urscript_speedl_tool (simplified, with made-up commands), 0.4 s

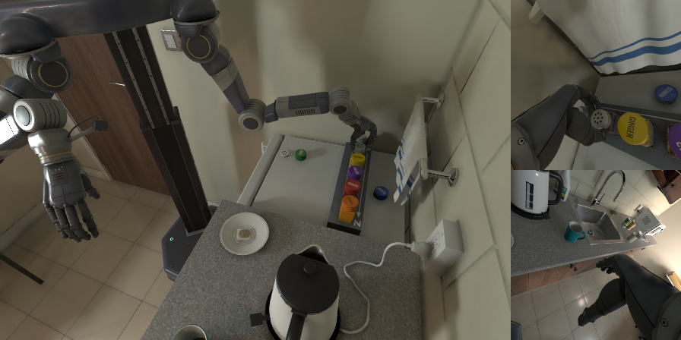R -414 489 371, 0 100 0, 32 0 -95, 96, tips 15 -12 123, 21 106 124, 4 106 125, -13 107 122, -28 104 102. L 347 668 770, 0 100 0, -95 0 -33, 44, tips 15 -15 125, 25 -73 126, 6 -75 125, -10 -43 57, -22 -41 52. Base. Camera 791, -5 71 71, 100 7 0

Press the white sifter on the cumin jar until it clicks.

right: speedl(in_tool([0.000, 0.000, 0.000, 0.00, 0.00, 0.00]), a=5)
right: rq_move(0)
right: set_thumb([0.000, 0.000, 0.000])
right: set_index([0.000, 0.000, 0.000])
right: set_middle([0.000, 0.000, 0.000])
right: set_ring([0.000, 0.000, 0.000])
right: set_little([0.000, 0.000, 0.000])
left: speedl(in_tool([-0.002, 0.002, -0.027, 0.00, 0.00, 0.00]), a=5)
left: rq_move(137)
left: set_thumb([0.000, -0.005, -0.002])
left: set_index([-0.002, 0.005, 0.000])
left: set_middle([0.000, 0.000, 0.000])
left: set_ring([0.000, -0.001, 0.010])
left: set_little([0.000, -0.001, 0.007])
set_base([0.000, 0.000, 0.000])
